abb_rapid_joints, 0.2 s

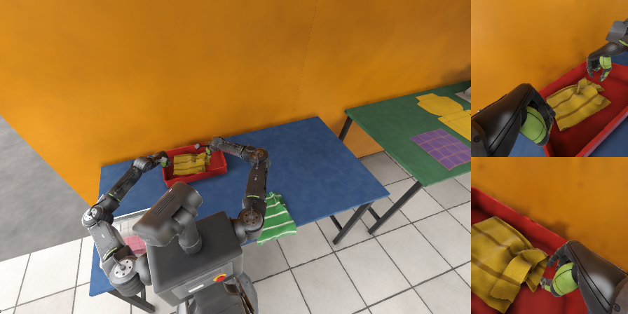R joints 92 38 -107 69 74 -43 54, 673 -241 856, 3 16 -99, 99 -14 1, 14, tips 15 27 124, 15 67 125, 6 44 74, -10 41 66, -21 39 59. L joints 80 24 -77 77 65 -48 40, 635 -3 930, 5 -35 -94, -92 34 -18, 0, tips 21 -44 80, 17 -48 124, 6 -43 75, -10 -41 66, -22 -39 60. Torso joints 353. Base. Camera -284 -29 1909, 62 -26 -74, -40 -92 -2
T_ROB_R: MoveAbsJ [92.3,37.7,-107.1,69.0,73.8,-43.0,54.1], vmax, fine, tool0;
T_ROB_R: g_MoveTo 13.5;
T_ROB_R: Set_thumb [15.0,26.7,124.4];
T_ROB_R: Set_index [15.1,66.6,125.4];
T_ROB_R: Set_middle [6.4,43.7,73.9];
T_ROB_R: Set_ring [-9.6,40.6,65.7];
T_ROB_R: Set_little [-21.2,39.4,59.2];
T_ROB_L: MoveAbsJ [79.6,23.9,-76.7,77.2,65.4,-47.7,40.2], vmax, fine, tool0;
T_ROB_L: g_MoveTo 0.0;
T_ROB_L: Set_thumb [21.3,-43.9,80.3];
T_ROB_L: Set_index [17.2,-47.5,124.4];
T_ROB_L: Set_middle [5.8,-43.2,74.6];
T_ROB_L: Set_ring [-10.4,-40.6,66.0];
T_ROB_L: Set_little [-22.4,-38.7,60.0];
Set_torso [353.2];
Set_base [0.0,0.0,0.0];

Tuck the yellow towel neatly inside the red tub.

T_ROB_R: MoveAbsJ [91.0,37.2,-107.1,68.2,72.9,-41.9,54.5], vmax, fine, tool0;
T_ROB_R: Set_thumb [15.5,26.7,124.4];
T_ROB_R: Set_index [15.0,67.2,125.4];
T_ROB_R: Set_middle [6.3,43.7,73.7];
T_ROB_R: Set_ring [-9.7,40.7,65.7];
T_ROB_R: Set_little [-21.1,39.3,59.9];
T_ROB_L: Set_thumb [21.4,-44.4,80.3];
T_ROB_L: Set_index [17.0,-47.4,124.5];
T_ROB_L: Set_middle [5.8,-43.3,75.2];
T_ROB_L: Set_ring [-10.4,-40.6,65.9];
T_ROB_L: Set_little [-22.3,-38.5,60.5];
